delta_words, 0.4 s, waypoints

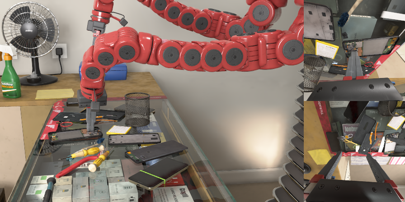R -210 204 1266, -21 98 -1, 4 0 -100, 80. L -191 381 1036, -14 91 39, -94 -1 -34, 0. Camera 1183, 0 27 96, 100 0 0

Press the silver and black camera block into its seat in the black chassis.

R left 1 down 1 tipaway 0 L left 1 up 1 tipright 1
